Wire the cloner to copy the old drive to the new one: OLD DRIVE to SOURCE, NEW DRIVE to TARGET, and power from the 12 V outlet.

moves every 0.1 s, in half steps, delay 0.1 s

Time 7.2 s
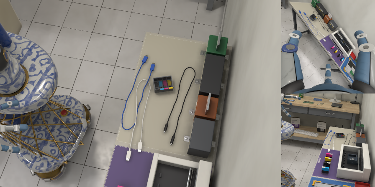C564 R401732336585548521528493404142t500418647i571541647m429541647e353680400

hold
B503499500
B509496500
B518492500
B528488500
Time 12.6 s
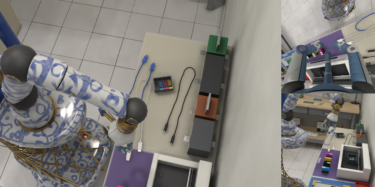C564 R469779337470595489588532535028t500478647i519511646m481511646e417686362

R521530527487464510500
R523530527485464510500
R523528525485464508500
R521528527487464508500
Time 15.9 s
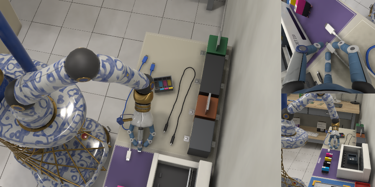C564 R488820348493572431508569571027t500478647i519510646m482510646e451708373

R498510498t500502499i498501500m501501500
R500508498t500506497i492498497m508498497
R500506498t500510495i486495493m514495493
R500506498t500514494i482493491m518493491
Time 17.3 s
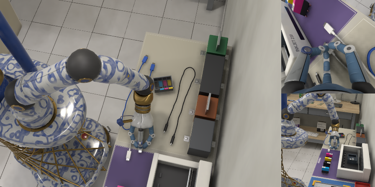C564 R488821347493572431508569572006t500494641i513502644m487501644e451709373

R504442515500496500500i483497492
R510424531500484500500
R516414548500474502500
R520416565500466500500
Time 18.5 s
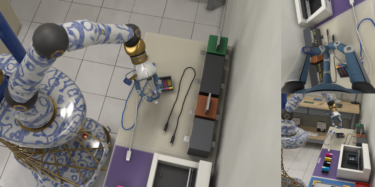C564 R503786386534572439465569563006t500494641i513502644m487502644e431692383

R544488598500458500500
R546496598500458500500e522518515
R549500597502458498500i482498491
R553508591502460498500t500501499
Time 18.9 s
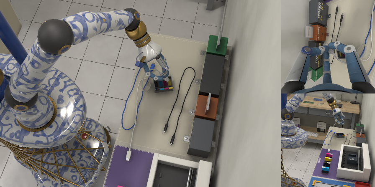C564 R512783407549572451448569550006t500494641i513502644m487502644e434695388

R558514590500460498500m518497491
R564522586500458500500
R567528579500458500500t500501500
R571534563502460498500
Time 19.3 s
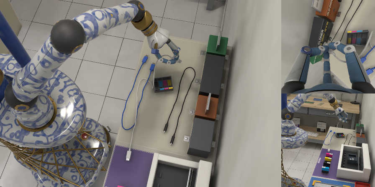C564 R524785426561572467436569533006t500494641i513502644m487502644e441701392

R569540547502466498500
R561538528502474498500
R551532512500486498500m518498491
R534522500500494498500
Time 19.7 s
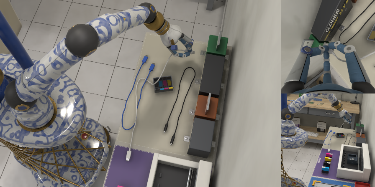C564 R538792437567572483430569518006t500494641i513502644m487502644e449710394

R520512498
R506504497
R502500498502500500500
R500500498i482499491
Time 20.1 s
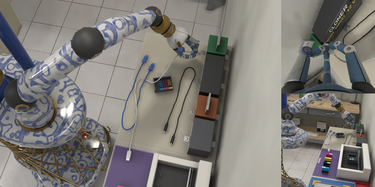C564 R543795438568572484430570516006t500494641i513502644m487502644e452714395

hold
hold
hold
R508498499
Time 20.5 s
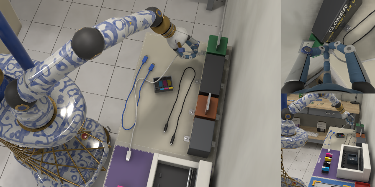C564 R543795438568572485430570516006t500495641i513502644m487502644e452713394

R517498496
R529500493
R537502490
R541508491
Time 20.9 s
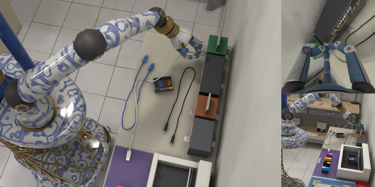C564 R548795437568572485430569516006t500495641i513502644m487502644e454715394

R539510491
R525512493
R512512497
R504510500
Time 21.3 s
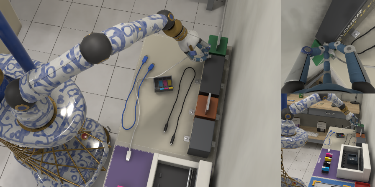C564 R554798435568572485430569517006t500495641i513502644m487502644e457720394

R500508500m519498490
R498508498
R500510498i486499493m513496493
R500512498t500501500i495500498m505500498e506510497
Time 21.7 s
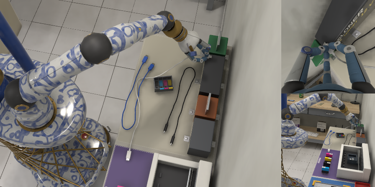C564 R555798435568572485430570517006t500494641i513502644m487502644e457721395

R500514498498500502500t500499500i500501500m500501500e506510497
Ri501501500m499502500
R500516500t500498500i501502500m499502500
R498518500t500498500i502503500m498503500
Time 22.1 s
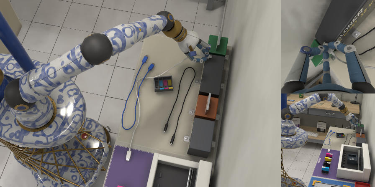C564 R555799435568571484430570516009t500493641i514501644m485500643e458722395

R496518500t500498501i502504501m498504501
R494518499i502505502m498505502
R494518499i502506502m498506502
Ri502506502m498505502
